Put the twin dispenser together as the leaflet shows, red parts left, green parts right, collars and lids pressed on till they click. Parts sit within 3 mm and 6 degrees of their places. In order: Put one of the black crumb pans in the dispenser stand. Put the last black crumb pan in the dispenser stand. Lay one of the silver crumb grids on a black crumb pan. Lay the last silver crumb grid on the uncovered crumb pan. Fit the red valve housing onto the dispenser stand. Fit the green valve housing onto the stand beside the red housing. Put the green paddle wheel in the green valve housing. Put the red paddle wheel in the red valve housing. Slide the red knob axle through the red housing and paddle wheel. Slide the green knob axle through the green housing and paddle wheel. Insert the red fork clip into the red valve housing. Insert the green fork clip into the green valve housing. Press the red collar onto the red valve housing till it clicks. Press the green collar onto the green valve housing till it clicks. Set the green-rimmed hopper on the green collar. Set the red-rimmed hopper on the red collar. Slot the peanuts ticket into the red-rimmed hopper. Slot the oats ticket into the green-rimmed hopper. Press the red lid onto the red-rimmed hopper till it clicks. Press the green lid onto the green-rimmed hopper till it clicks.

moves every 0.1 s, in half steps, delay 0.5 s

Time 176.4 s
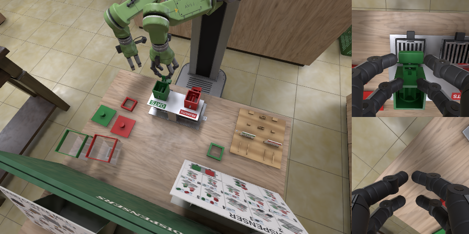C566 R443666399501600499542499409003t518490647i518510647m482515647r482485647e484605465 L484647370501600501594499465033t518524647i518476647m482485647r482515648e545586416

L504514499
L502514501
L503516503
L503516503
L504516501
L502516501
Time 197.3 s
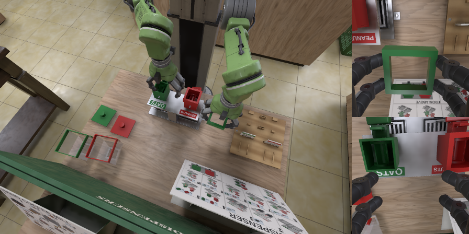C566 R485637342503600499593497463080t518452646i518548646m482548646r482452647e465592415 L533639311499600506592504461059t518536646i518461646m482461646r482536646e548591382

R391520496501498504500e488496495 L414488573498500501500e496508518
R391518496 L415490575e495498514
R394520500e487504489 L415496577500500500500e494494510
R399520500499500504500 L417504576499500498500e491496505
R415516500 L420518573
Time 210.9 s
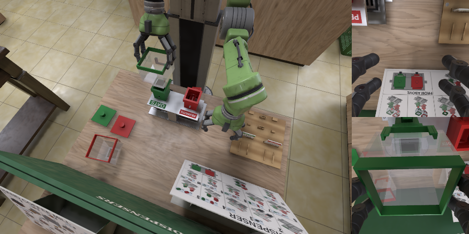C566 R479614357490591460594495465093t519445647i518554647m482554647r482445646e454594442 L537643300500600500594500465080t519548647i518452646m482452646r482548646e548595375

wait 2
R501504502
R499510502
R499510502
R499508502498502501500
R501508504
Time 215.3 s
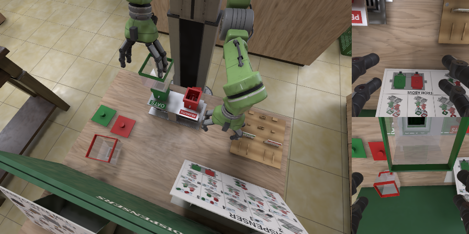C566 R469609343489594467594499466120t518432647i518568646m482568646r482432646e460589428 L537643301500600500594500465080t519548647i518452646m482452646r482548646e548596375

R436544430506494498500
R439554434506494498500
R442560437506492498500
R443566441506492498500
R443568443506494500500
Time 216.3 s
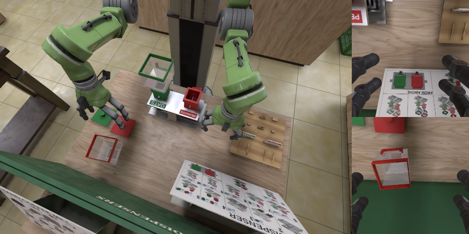C566 R435629305496597476597497474120t518432647i518568646m482568646r482432646e451589393 L537643301500600500594500465080t519548647i518452646m482452646r482548646e548596375

R486554485
R495530497
R501512504
hold
hold
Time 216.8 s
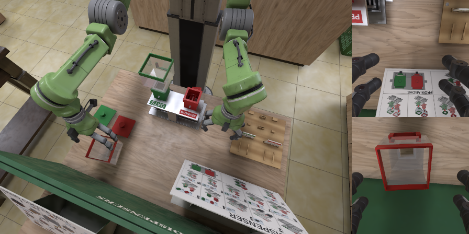C566 R421648292496598480598499478120t518432647i518568647m482568646r482432646e444588379 L537643301500600500594500465080t519548647i518452646m482452646r482548646e548596375

hold
hold
R500498500
R500498500
hold
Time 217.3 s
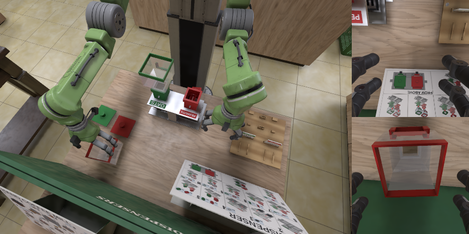C566 R419655290496598478598500478120t518432647i518568647m482568646r482432646e443589378 L537642301500600500594500465080t519548647i518452646m482452646r482548646e548596375

hold
R501518504t500506500i500495500m500495500r500506500
R502536506498498501500
R500546506i500495500m500495500r500506500
R499542504t500502500i500495500m500495500r500505500
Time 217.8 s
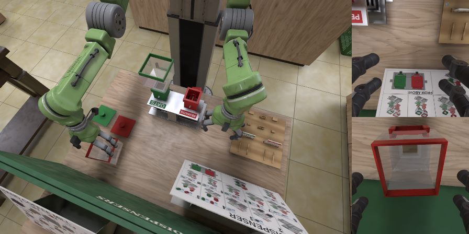C566 R419655289495597478598500478120t518432647i518568647m482568646r482432646e443589377 L537643301500600500594500465080t519548647i518452646m482452646r482548646e548596375

R499532502i500495500m500495500r500505500
R501520502t500502500i500495500m500495500r500506500
R501508502t500503500i500495500m500495500r500506500
Rt500503500i500495500m500495500r500506500
R501498504t500503499i500499500m500499500r500501500
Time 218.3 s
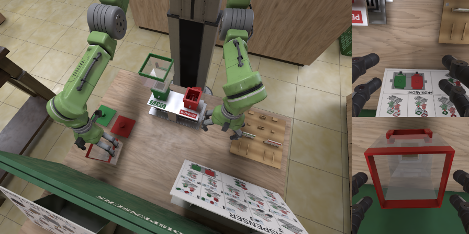C566 R419663290496597478598500479109t518438647i518562647m482562647r482438646e443590378 L537643301500600500594500465080t519548647i518452646m482452646r482548646e548596375

Rt500504499
Rt500504499
Rt500500501i500498500m500498500r500502500
R501492502t500513502i500477501m500477501r500523501
R501484504t500528499i500455495m500455495r500544495
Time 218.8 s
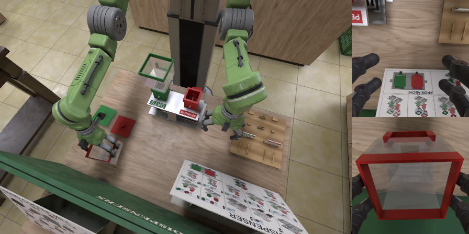C566 R419667290495597477598500479099t518441647i518557646m482557646r482444646e442591377 L537643301500600500594500465080t519548647i518452646m482452646r482548646e548596375

R501472502t500541494i500442487m500442487r500559486
R501462502
R501460502t500539494
R501466504i500443487m500443487
R501480504r500557487
hold
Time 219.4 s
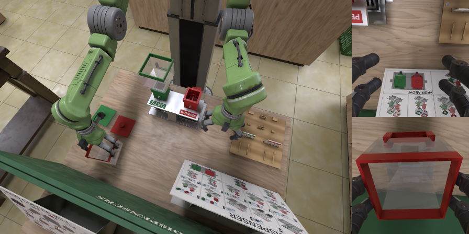C566 R419666290495597477598500479094t518445647i518555647m482555647r482445646e443591378 L537643301500600500594500465080t519548647i518452646m482452646r482548646e548596375

hold
hold
R515474502500502500500
R532450502501504502500
R550426501
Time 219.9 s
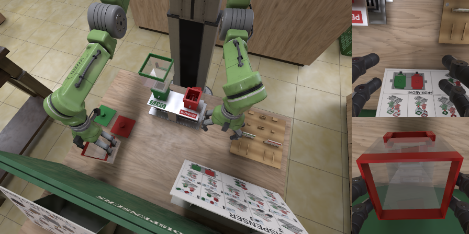C566 R419658290495597477598500479093t519446647i518555647m482555647r482446646e443590379 L537643301500600500594500465080t519548647i518452646m482452646r482548646e548596375

R561416502501504502500
R566406499499504502500
R564408499501506502500
R564408499500506500500
R560412500500504500500
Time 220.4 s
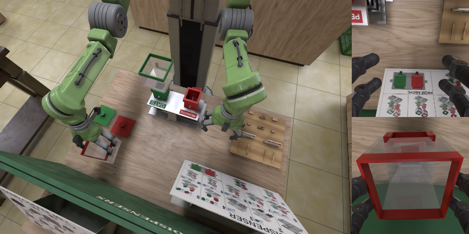C566 R422653289495597477597500477093t519446647i518555647m482555647r482446646e444589379 L536643300500600500594500465080t519548647i518452646m482452646r482548646e548596375

R550426501500502500500
R538444502500502500500
R521470503502502499500
hold
hold
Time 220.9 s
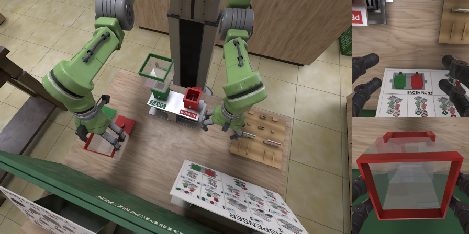C566 R437631289492597477596502473093t519446647i518555647m482555647r482446646e452584379 L537643301500600500594500465080t519548647i518452646m482452646r482548646e548596375

hold
hold
R499496504
hold
R499496504
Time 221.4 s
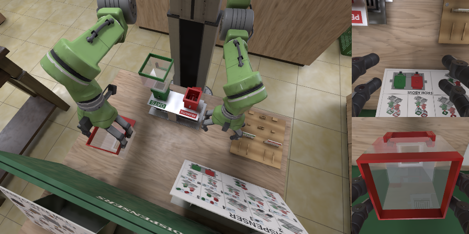C566 R446620289491597477596502472093t519446647i518555647m482555647r482446646e455578378 L537643301500600500594500465080t519548647i518452646m482452646r482548646e548596375

hold
hold
B497502500
B487506500
B473512500
B459518499
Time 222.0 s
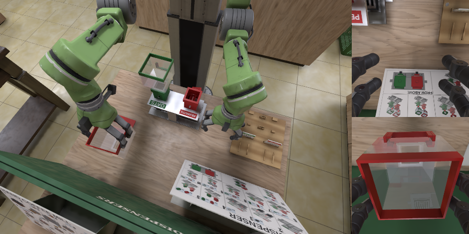C566 R445620289491597478596502472093t519446647i518555647m482555647r482446646e455578378 L537643301500600500594500465080t519548647i518452646m482452646r482548646e548596375

B450523499
B445525499
B446524500
B451522499
B461518499
B474512499
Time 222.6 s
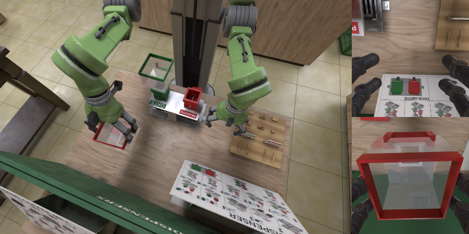C566 R451621295492597478596502471093t519446647i518555647m482555647r482446646e463578386 L542643307500600501594500465080t519548647i518452646m482452646r482548646e555596383

hold
R491504496
hold
hold
hold
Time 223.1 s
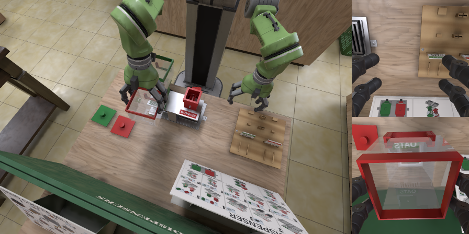C566 R473619318491597477596503471093t519446647i518555647m482555647r482446646e482578405 L564642329499600500594501465080t519548647i518452646m482452646r482548646e575596402

hold
hold
hold
hold
hold
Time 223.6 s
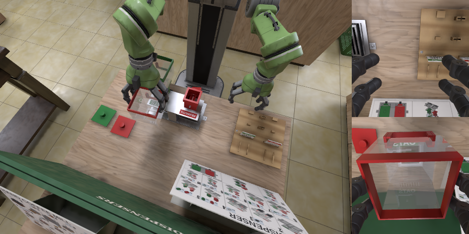C566 R473621318491597478596502471093t519446647i518555647m482555647r482446646e484578408 L564643329500600501594500465080t519548647i518452646m482452646r482548646e576596404

hold
R525490499498502501500
R555480497494502502500
R582466498490500503500
R592458504488500503500
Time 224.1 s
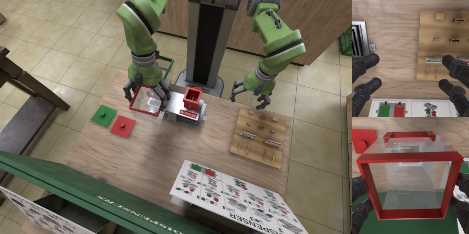C566 R474620319491597477596502471093t519446647i518555647m482555647r482446646e484578408 L566642330499600500594501465080t519548647i518452646m482452646r482548646e577596405

R598454519488500503500
R596460538492500502500
R585472560498502501500
R575482577504504499500
R566498588510506499500
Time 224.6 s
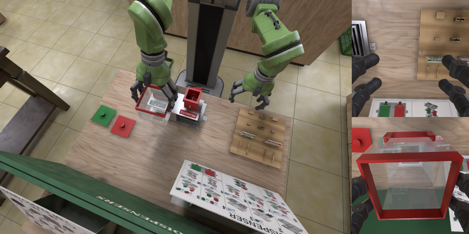C566 R483617318490596474595502470093t519446647i518555647m482555647r482446646e488578408 L565642330500600500594500465080t519548647i518452646m482452646r482548646e577596405

R557512586512506499500
R539528566510506499500
R519534540508504500500
R507526517
hold
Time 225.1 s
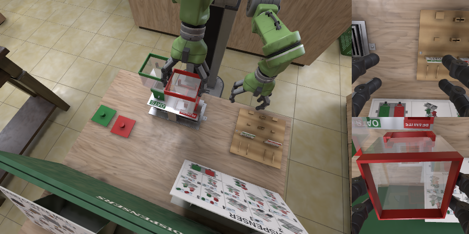C566 R506609328488594470595502469093t519446647i518555647m482555647r482446646e498578417 L565643330500600500594501465080t519548647i518452646m482452646r482548646e577596405

R499500502
hold
hold
hold
R499498504
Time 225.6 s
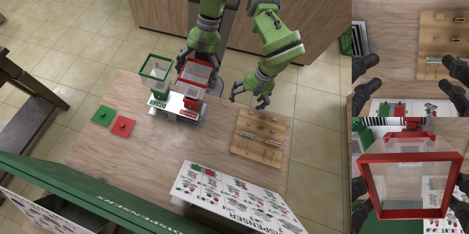C566 R515614342487596477594505465093t519446647i518555647m482555647r482446646e501580425 L565643330500600500594500465080t519548647i518452646m482452646r482548646e577596405

R499498504
hold
hold
R502504506
R502512506498500501500
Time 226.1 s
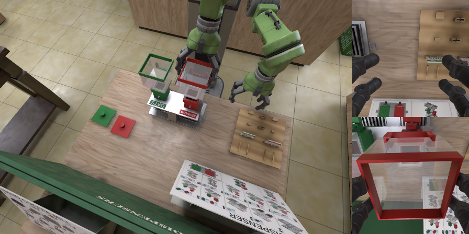C566 R515615342487596477594505465093t519446647i518555647m482555647r482446646e501580425 L565643330500600500594500465080t519548647i518452646m482452646r482548646e577596405

R502514506
R501510504
R501506504
R504504505
R505500505
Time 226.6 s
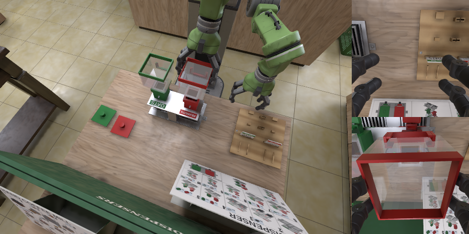C566 R516616342487596477594505465093t519446647i518555647m482555647r482446646e501580426 L565643330500600500594500465080t519548647i518452646m482452646r482548646e577596405

R504500505
R499502502501500498500
R494504502503500495500
R489508499504500493500
R487512497504500491500
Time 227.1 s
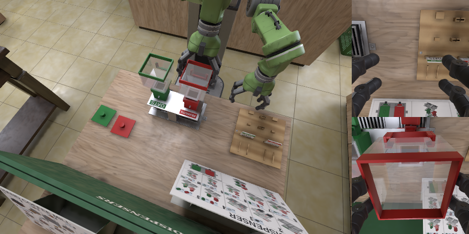C566 R517618343486596476594505465093t519446647i518555647m482555647r482446646e501582427 L565643330500600500594500465080t519548647i518452646m482452646r482548646e577596405

R487510497502500493500
R490508501501500496500
hold
hold
R499498502
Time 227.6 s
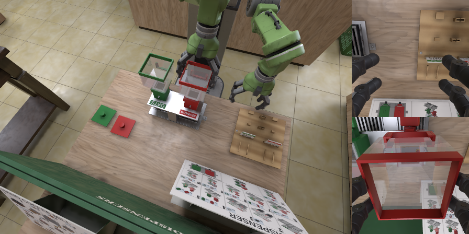C566 R516620342490597478594502465093t519446647i518555647m482555647r482446646e500582426 L565643330500600500594500465080t519548647i518452646m482452646r482548646e577596405

hold
R499500502t500529498i500455494m500455494r500544494 L502500499t500498499i500503500m500503500r500497500
R499502502t500510501i500484501m500484501r500516501 L516510491498498501500t500496499i500507500m500507500r500493500
Rt500499500i500501500m500501500r500499500 L533520478494496500500t500484499i500523498m500524498r500477498
Rt500499500i500501500m500501500r500499500 L553532467490496501500t500499500i500502500m500502500r500498500
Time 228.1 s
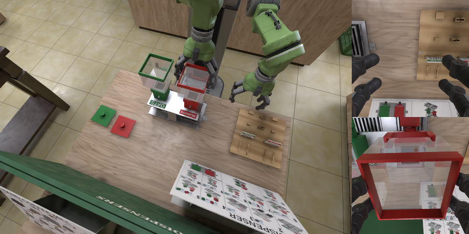C566 R514621342493598479594500465093t519446647i518555647m482555647r482446646e499582426 L565643330500600500594500465080t519548647i518452646m482452646r482548646e577596405

Rt500498500i500501500m500501500r500499500 L566540459488496501500i500496500m500496500
R499502502t500498500i500501500m500501500r500498500 L576546458488496501500
Rt500494499i500505500m500505500r500495500 L578546460486498502500t500502500
Rt500491500i500511500m500511500r500490500 L580544459486500502500
R499496504t500493500i500508500m500508500r500493500 L580542459485502504500
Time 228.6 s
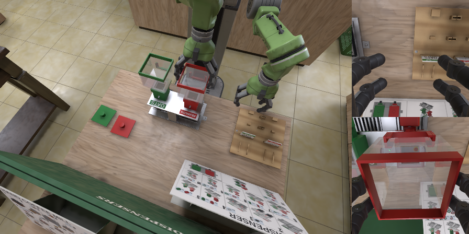C566 R514621342493598479594500465097t519444647i518557647m482557647r482444646e499582426 L570646327499600498594500466058t519539646i518465646m482465646r482536646e577597404

R499480504i500503500m500503500 L578542458485502504500
R499460502 L573546457485504504500
R499444502i500498500m500498500 L567554459485504504500
R499440502 L559560465487504504500
R499446502 L538556479490502501500
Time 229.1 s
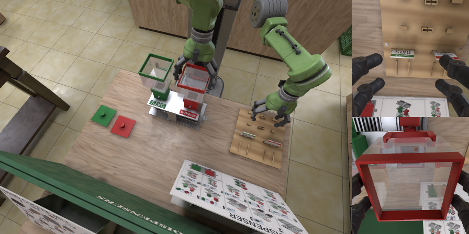C566 R514622341493598479594500465113t519436647i518565647m482565647r482437647e498583426 L589657315497599488595499468072t519544646i518456646m482456646r482544646e583603400

R497456503 L518544491492500500500
R497474503 L504526499
hold
L499498504
hold
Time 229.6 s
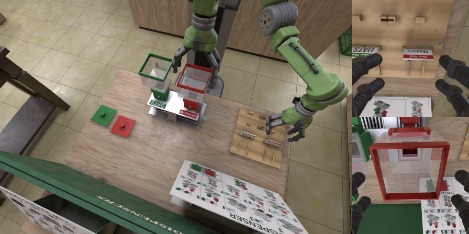C566 R514611341493597479594500465114t519434647i518565647m482565647r482435647e499578425 L606671304491597478594501465072t519544646i518456646m482456646r482544646e590605393

hold
hold
hold
hold
R499498502
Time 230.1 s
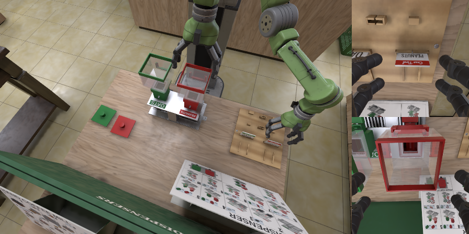C566 R514606341493598479594500465114t519434647i518565647m482565647r482435647e499574424 L608676303491597475594500465072t519544646i518456646m482456646r482544646e591606392

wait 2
L502516501
L504532501
L503542503
L501540502
L499532504
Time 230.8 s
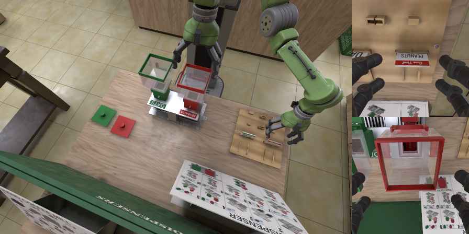C566 R514606341493598479594500465114t519434647i518565647m482565647r482435647e499574423 L608676303491597475594500465072t519544646i518456646m482456646r482544646e591606392

L499516502
L499506502
hold
hold
hold
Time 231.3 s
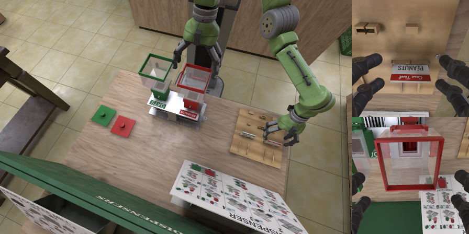C566 R514606341493598479594500465114t519434647i518565647m482565647r482435647e499574423 L609685303491597476594500465072t519544646i518456646m482456646r482544646e592606391

Lm500509500r500491500
hold
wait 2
Lm500505500r500496500
Lm500507500r500493500
Lm500509500r500491499
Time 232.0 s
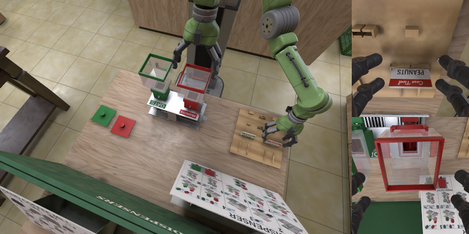C566 R514606341493598479594500465114t519434647i518565647m482565647r482435647e499574423 L609687303491597475594500465072t519544646i518456646m482460646r482540647e592607390

Lm500510500r500489499
Lm500512500r500488499
Lm500513499r500487498
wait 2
L499492502
L499482502
